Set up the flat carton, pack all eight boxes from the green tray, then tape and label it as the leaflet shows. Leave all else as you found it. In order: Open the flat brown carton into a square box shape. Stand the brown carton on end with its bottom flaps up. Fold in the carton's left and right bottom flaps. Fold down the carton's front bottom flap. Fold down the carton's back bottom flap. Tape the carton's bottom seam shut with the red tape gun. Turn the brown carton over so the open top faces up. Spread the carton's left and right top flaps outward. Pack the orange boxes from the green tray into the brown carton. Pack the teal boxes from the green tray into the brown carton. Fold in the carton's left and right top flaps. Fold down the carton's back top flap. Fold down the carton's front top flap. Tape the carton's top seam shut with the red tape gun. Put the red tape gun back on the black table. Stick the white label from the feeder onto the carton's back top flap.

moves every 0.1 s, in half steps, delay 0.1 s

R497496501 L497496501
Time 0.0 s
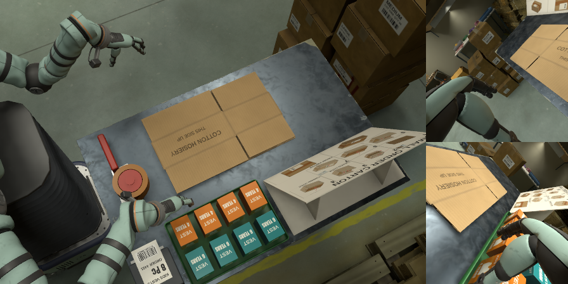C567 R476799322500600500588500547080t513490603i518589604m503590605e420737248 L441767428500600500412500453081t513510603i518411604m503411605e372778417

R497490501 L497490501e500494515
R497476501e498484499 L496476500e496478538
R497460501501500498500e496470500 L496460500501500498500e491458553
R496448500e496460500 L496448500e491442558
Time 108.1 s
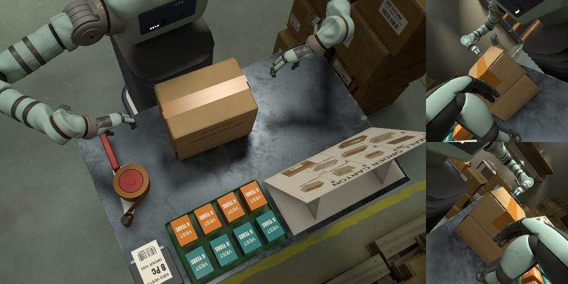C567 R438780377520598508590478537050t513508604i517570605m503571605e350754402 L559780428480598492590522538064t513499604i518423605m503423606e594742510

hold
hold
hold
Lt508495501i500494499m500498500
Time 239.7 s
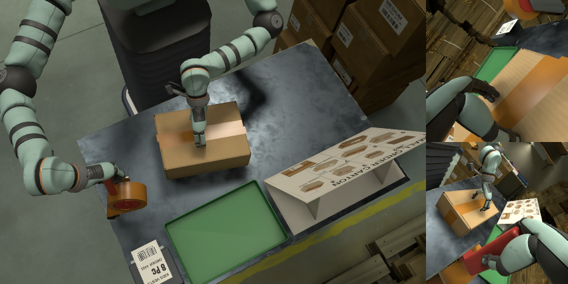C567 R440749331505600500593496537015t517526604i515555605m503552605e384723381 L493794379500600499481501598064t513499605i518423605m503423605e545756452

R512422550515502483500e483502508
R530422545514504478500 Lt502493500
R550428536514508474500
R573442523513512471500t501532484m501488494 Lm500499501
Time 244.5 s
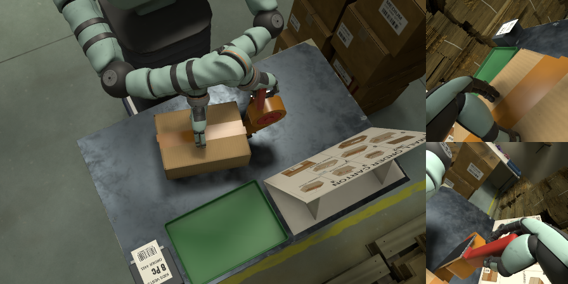C567 R535748389497600500598503519016t513526604i527553605m504556605e445728387 L493794380500600499481501598063t513499604i518423605m504422605e545756452

R494496499 Lt499498500
R494486499
R492474498500500504500t507533483 Lm498497501
R490466498
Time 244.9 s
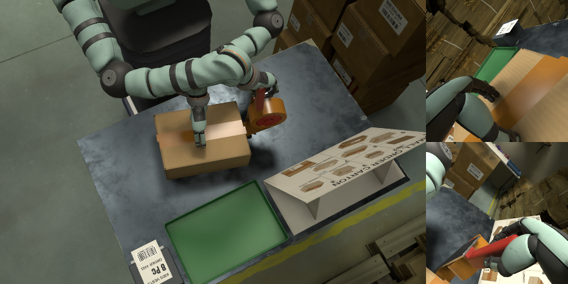C567 R534746389497600501598503519016t512526604i518555605m502555604e445726386 L493794379500600499481501598064t513499604i518423605m504422605e545756452

R491462496499500502500
R489464495
R486466496499500502500
R484472497501500498500 Lt500498501
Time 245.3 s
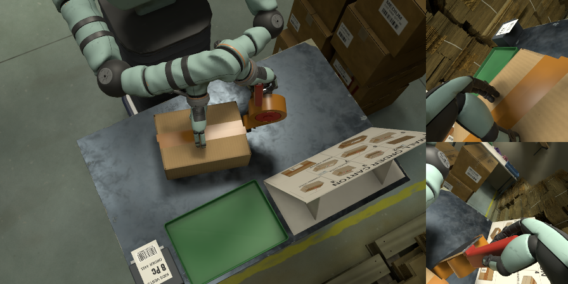C567 R532739388499600501598501519015t516527604i518556605m502554604e444723385 L493794379500600499482501598064t513499604i518423605m503422605e545756452

R482480496501500498500t502532483m502489495 Lt500497501
hold
R494494499
hold
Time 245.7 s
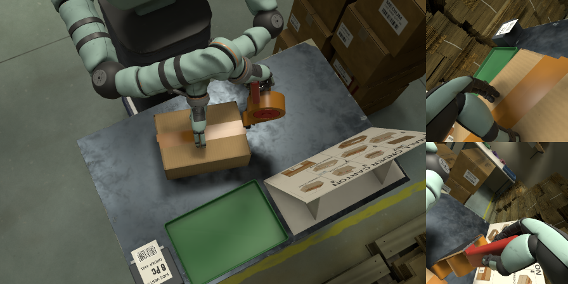C567 R530736388501600501598498519016t516527604i518556605m504554604e442723384 L493794379500600499482501598063t513498605i518423605m503422605e545756452

R498498499 Lt500498500m499497500
R498498499499500502500t500532483m500489496
R493498497501500489500
R486498496504500478500
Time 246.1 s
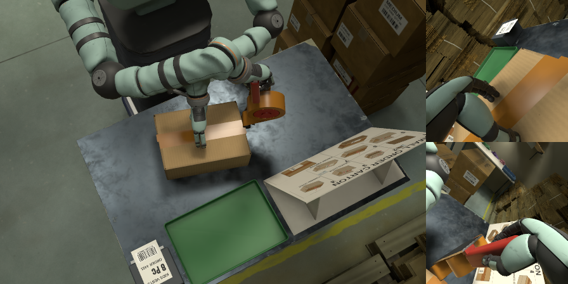C567 R530736387506600502598494519015t515526604i518555605m503554604e440725384 L493794379500600499481501598064t513499605i518423605m503421605e545756452

R485498495503500470500
R485498495502500468500 Lm500499501
R486496496503500469500
R493494497504500473500m501487494
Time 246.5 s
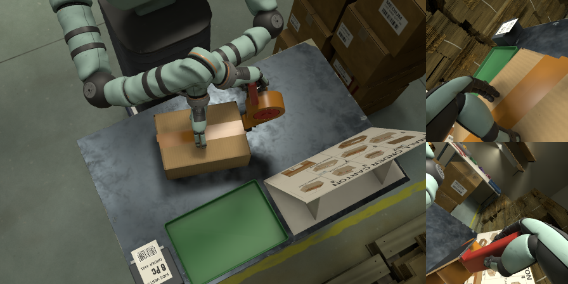C567 R528736386526597504595474519015t512527604i518555605m503555606e434735384 L493794379500600499481501598064t513499604i518423605m503421605e545756452

R502494501
R512494503 Lm500499501
R516490503499500502500
R514490504 Lm500500501
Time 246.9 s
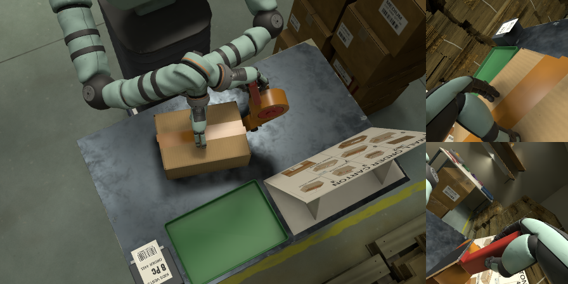C567 R530735387533594504592467518016t511527604i518555605m503555606e433740385 L493794379500600499481501598064t513499604i518423605m503421605e545756452

R507494503499500502500 Lm500500502
R502496501500500500500
hold
hold
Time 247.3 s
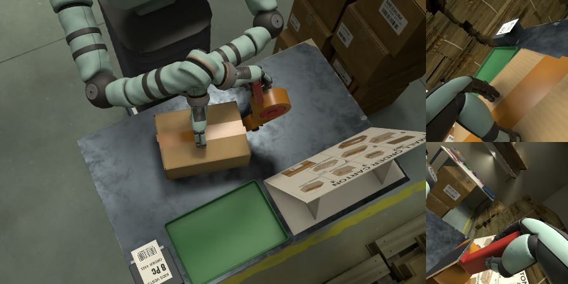C567 R531735387532595504593468519016t511527604i518555605m503555606e434739385 L493794379500600499481501598064t513499604i518423605m503422605e545756452

Lt499497501
Rt507531484i499476490m501485493
R497494501 Lm501500501
hold
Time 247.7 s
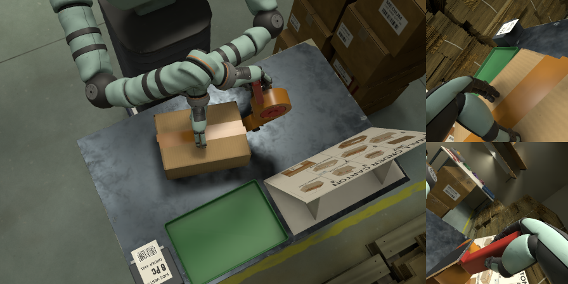C567 R531735387532595504593468519016t512527604i517555605m504555606e434739385 L493794379500600499481501598064t513499605i518423605m503422606e545756452

hold
R498496499 Lm500501500
Lt498497499
hold
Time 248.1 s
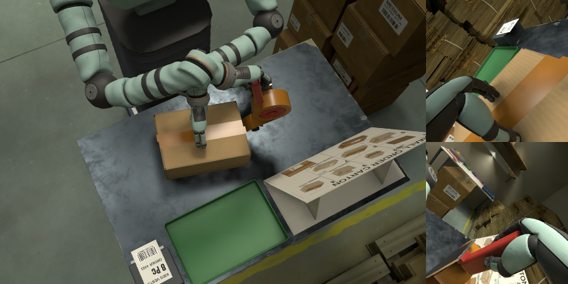C567 R530735387532595504593468519016t513527604i517555605m504555606e433739385 L493794379500600499481501598064t513499605i518423605m503422605e545756452

R500498500500500500500
R500500500498500504500
R501502498497500505500
R501500498498500508500
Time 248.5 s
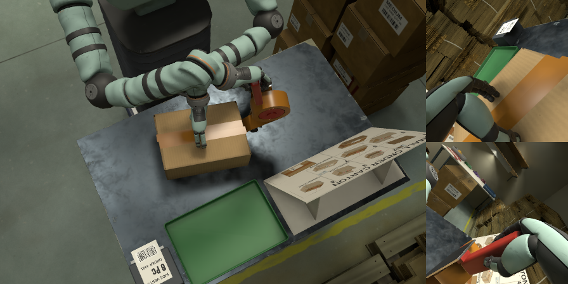C567 R530736386529596503594471519015t513526604i517555605m504555606e434738385 L493794379500600499481501598065t513499604i518423605m503421605e545756452

R500498500496500514500 Lt498497501m501502501
R498496499495500520500
R498492499495502524500
R500492500495502524500
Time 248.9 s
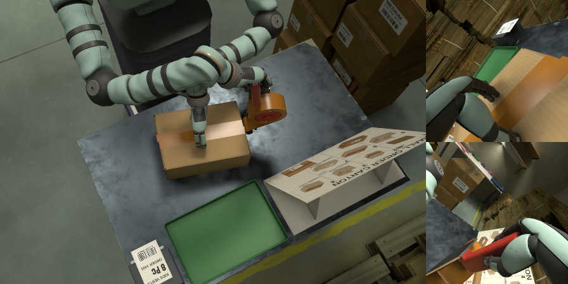C567 R530736386515599500597485519015t514526604i516555605m504554605e437730384 L493794379500600499481501598065t513499605i518423605m504422605e545756452

R501494503495500524500 Lt497496500
R501494503494500522500t502533483m500489494
hold
R498496499499502506500
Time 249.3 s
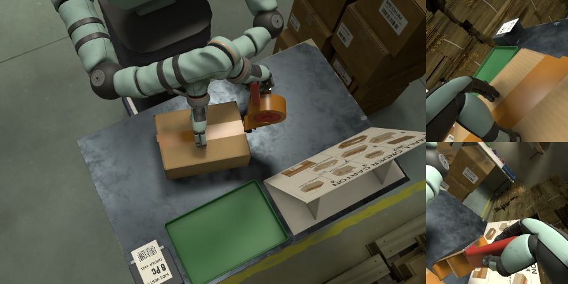C567 R530736386502600497598498519015t516526604i516555605m503553604e441722384 L493794379500600499481501598064t513499604i518423605m504422605e545756452

Rt500532484m501489495 Lm500502501
hold
R496498500 Lm500503501
R488496501500500500500
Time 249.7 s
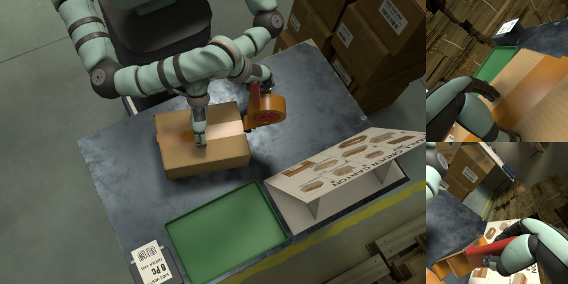C567 R530736386502600497598498519016t515526604i516555605m504553604e441722384 L493794379500600499481501598064t513499604i518423605m504422605e545756452

R482492501499500497500
R477490498499500493500 Lt496496500
R473490496500500491500t499532483
R471494496502500490500 Lm500503502
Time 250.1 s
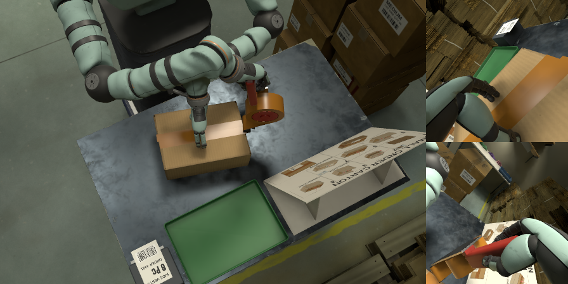C567 R526734386509600497598491519015t515526604i516555605m504553604e435726382 L493794379500600499481501598065t513499604i518423605m503422605e545756452

R471494496502500490500 Lt497495501
R474496495502500492500
R474498495502500492500 Lm500504501
R474498495502498490500 Lt497495500
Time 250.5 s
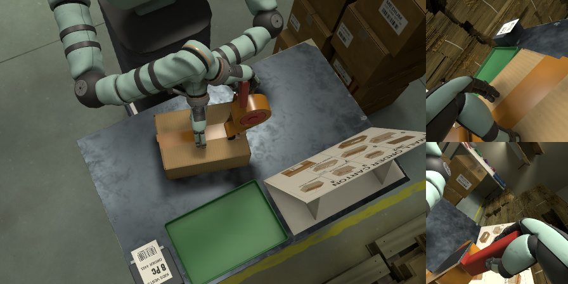C567 R521734385516599499597484518015t508526603i516554605m505555605e430730381 L493794379500600498481502598064t513499605i518423605m503422606e545756452

R476496495502498490500t508531485m499485493
R476498495502500490500 Lm501503501
R475498497502500490500t511531485i500479490e476528504
R476500495502500492500e478526505
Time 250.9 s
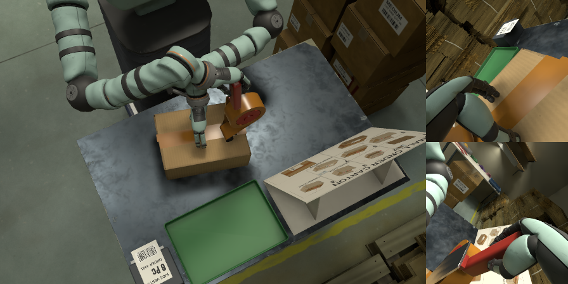C567 R515734384525597501595476519015t506527603i518553605m503556605e422737381 L493794379501600498481502598064t513499605i518423605m503422606e545756452

R478502496 Lm501504500
R478502496502500496500t511532485m501484493
R482502496502500496500
R490502498
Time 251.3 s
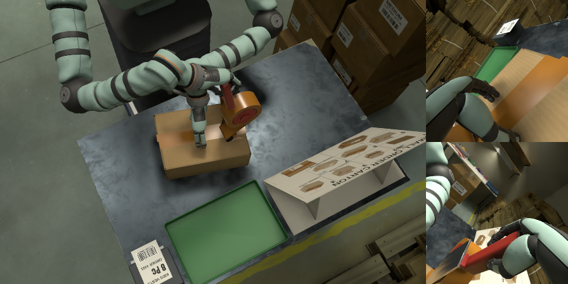C567 R510734383528596501594472518015t508526603i522552605m504556605e417740382 L493794379500600499481501598064t513499604i518423605m503422605e545756452

Rt512532484
hold
hold
R500500500502500496500t511533484i494479490
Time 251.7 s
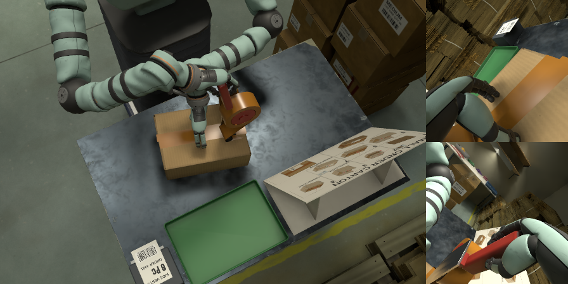C567 R510734383528596501594472519015t510526604i522552605m504555605e417740382 L493794379500600499481501598064t513499604i518423605m503422605e545756452

R498498499503500493500
R496494498502498492500 Lm501505501
R498492499502498492500
R505490503502500492500t509534483i496477488m500487493
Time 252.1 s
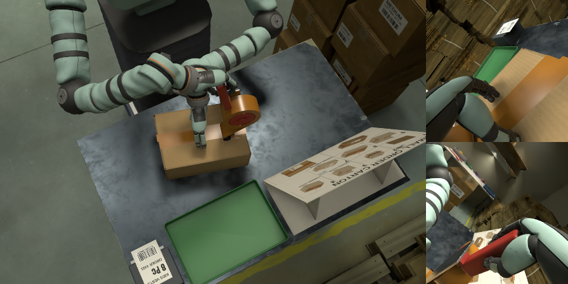C567 R509734382532595502593468519016t513525604i520553605m504554605e416742382 L493794379500600499481501598065t513500604i518423605m503422605e545756452

R522488506501500494500
R554490512 Lt497494500m502504501
R582494518500500500500t504534483i496476488m500489495
R590496519499500502500
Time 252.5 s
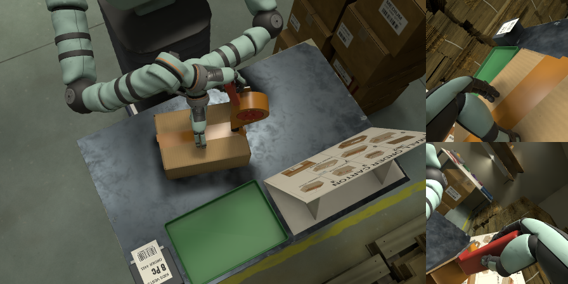C567 R517733384535594503592465519015t518525604i520554605m503552604e421742383 L493794379501600499481501598065t512500604i518423605m503422605e545756452

R582496518499500502500
R548494511 Lm501505501
R514494504
Rt501534483m501491495 Lt497494501
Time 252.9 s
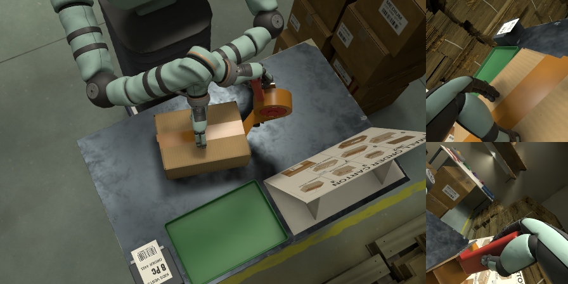C567 R532733387533594503593467519015t518525604i519554605m503551604e435737385 L493794379500600499481501598063t512498604i518423605m504422605e545756452

hold
hold
Lt499495500m500504500
R500500500500500500500 Lt500496500
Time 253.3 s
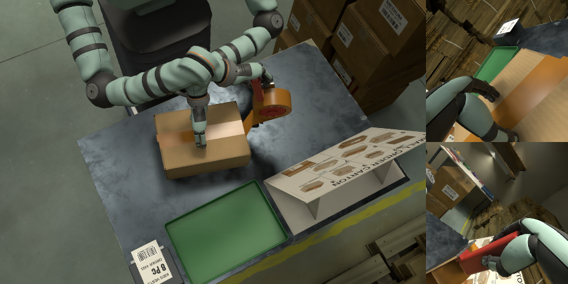C567 R531733387533594503592467519015t516525604i519554605m503552604e435737385 L493794379500600499481501598062t511497605i518423605m504423605e545756452

R502506496497500501500
R501510494496500505500t501534483 Lt501497500
R501510494495502506500 Lt502497500
R500504496495502511500 Lt502498501
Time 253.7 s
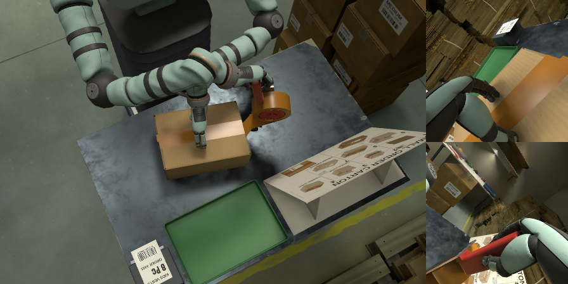C567 R532735386530595501594471520015t516525604i519554605m503552604e435737385 L493794379500600499481501598061t510497604i518423605m504422605e545756452

R496498498496502518500 Lt503498501
R497494501496502522500 Lm500504501
R499494502495502524500 Lt503498500
R501494503495502524500 Lt504498500
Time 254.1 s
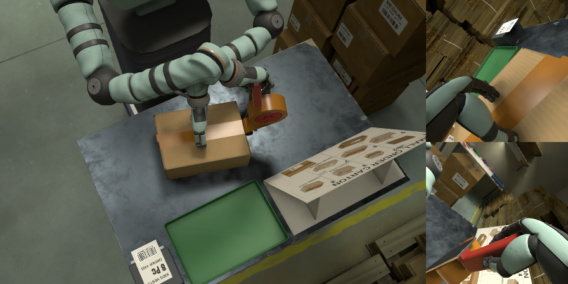C567 R531736385513599496597488519015t514525604i519553605m503553604e438728384 L493794379500600499481501598061t511497605i518423605m504423605e545756452

R501494503496502522500 Lt504499500
R499494502496500518500
R498496499498500510500 Lt504499501m499504501
Lt505499501
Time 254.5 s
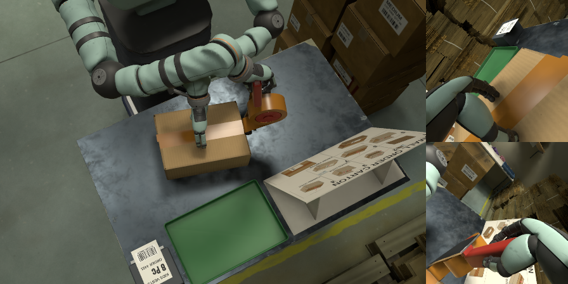C567 R531735386503600494598499519016t514525604i519554605m503553603e441722384 L494794379500600499482501598061t512496604i518423605m504422605e545756452

R494498499
Lt505500500
R493496501 Lm498503500
R489490506498500508500 Lt506500500
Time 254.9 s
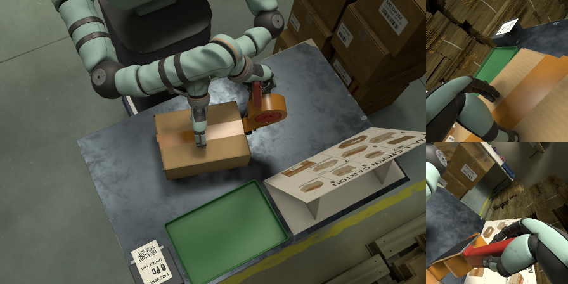C567 R531735385503600494598498518016t514525604i519554605m503553603e441722384 L494794379500600499482501598061t512497605i518423605m504423605e545756452

R481488507499500506500 Lt506500500
R474488504500500500500t502533483m501489496
R470492499502500496500 Lt506501501
R469496495503500493500
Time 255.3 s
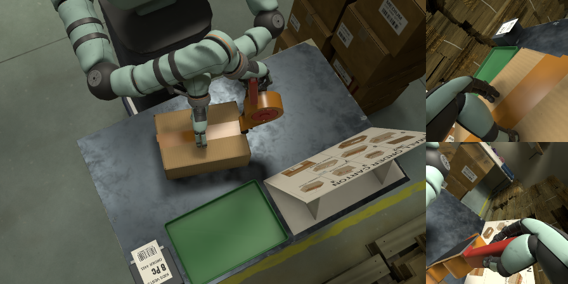C567 R528733386504600494598497518016t513525604i519554605m503554604e439722383 L494794379500600499482501598061t512496604i518423605m503423605e545756452

R470494493502500490500 Lm499502501
R471494496501500487500t507532484m501486494 Lm500501501
R471494496501500489500 Lt507501500
R471496496502500490500 Lm500500501
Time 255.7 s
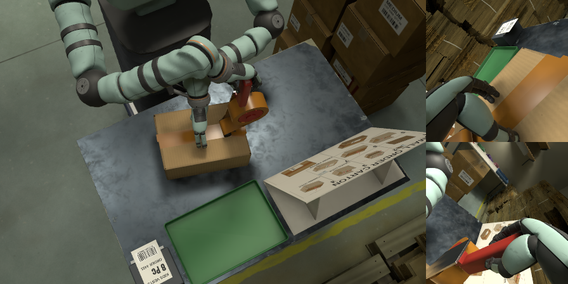C567 R521733385513599495598488518016t510526604i519553605m504555605e430728381 L494794379500600499482501598061t512497605i518423605m503424605e545756452

R471498496502500490500 Lt507502500
R473498496502500490500t508533484m500487494 Lt507503500m500500501
R473498496502500490500 Lm500499501
R473498496503500493500 Lt508503500
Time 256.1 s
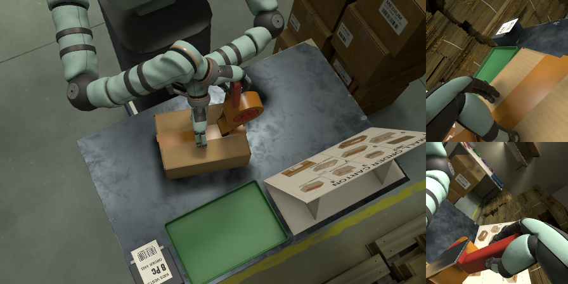C567 R515734384521598497596480518016t510526604i519553605m505555605e423733381 L494794379501600499482501598061t512497605i518423605m503424605e545756452

R476498495503498495500 Lt508504499
R477502494t509533483 Lm500498500
R484502497502500496500
R492502498 Lt504503500
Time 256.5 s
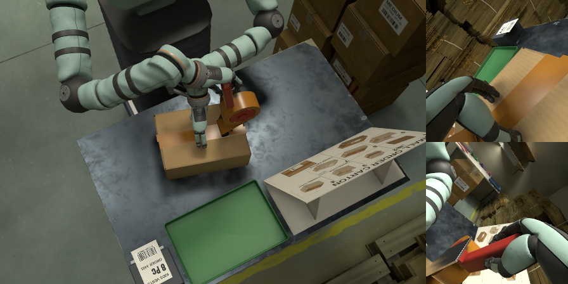C567 R511734383524597498596477518016t512526604i520553605m505555605e418736381 L494794379501600499481501598064t516499604i518423605m503423605e545756452

R498502499500500500500 Lm501499501
Lt502502501
Lt501501500
R498502499 L497500512t500500501m501498501
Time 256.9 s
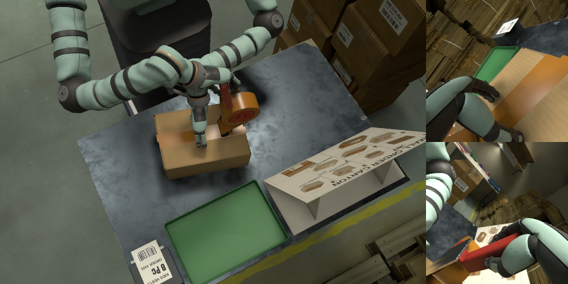C567 R511734383524597498596477518016t512526604i520553605m505555605e418736381 L494794379501600499481501598065t517500605i518423605m503423605e545756452

R495500497503500499500t508533483i497476488 L493478525t499500500
R490498498 L487466553t497499500
R488498501501498498500 L481474588t496499500m500501500e516524532
R489498504502498496500 L480494601e513532539
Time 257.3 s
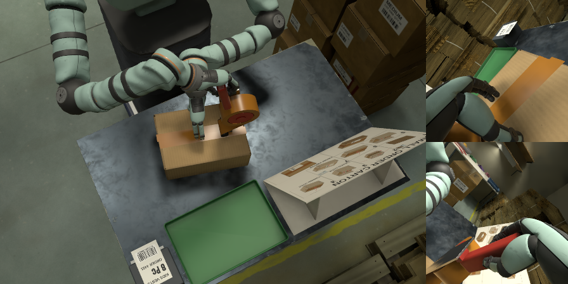C567 R509734382525597499595476519015t515525604i519553605m505553604e416737381 L491790390500600499481501598065t515500605i518423605m504421606e547759456

R489496504m499490496 L484510587e507532536
R480498500502500496500 L489520557
R466500493503500493500 L495528526
R450504490505500489500 L497526507
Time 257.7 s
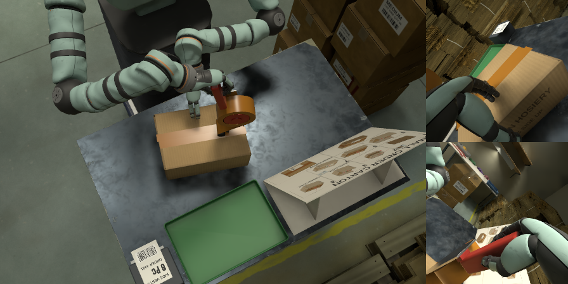C567 R506734382527596500594473519015t516525604i518554605m504553604e414738381 L489793403500600499481502598065t513500605i518423605m504422606e548764462

R439508489503500488500
R435512488501500487500
R437514489503500488500e444540527 Lm500501501
R438514487503500488500e447538529
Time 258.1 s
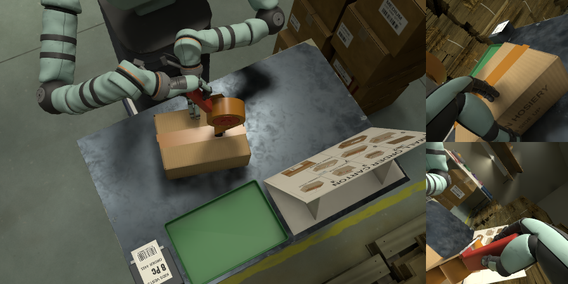C567 R491736379538593503591462518015t517525604i518554605m504552604e398748386 L488795403501600497481503598065t513500605i518422605m503421604e548765463

R438512487503500488500t502534483e446532530
R437512489504500491500e449526529
R437510489503500493500 Lm501501502
R437510489501500494500t500534483i499476489m501493498
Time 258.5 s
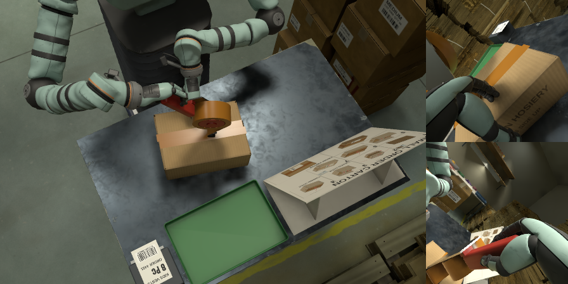C567 R479738376545589505588455517015t517525604i518553604m504551603e389754391 L488795403501600497481503598065t513500605i518422605m503422604e548765463

R437508489500500496500 Lm501502502
R438508487502498496500
R438508487502498496500i501478490
R437506489502500496500 Lm501502502
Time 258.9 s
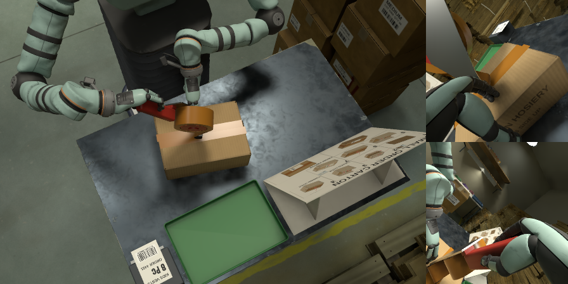C567 R465740373550586506585449517015t517525604i515553604m504551604e378757398 L488795403501600497481503598065t513500605i518422605m503422605e548765463

R437506489502500496500
R439506489502500496500t499534483i499476489
R439506489501500498500e470500526
R440506488501500498500e471500524 Lm501502502
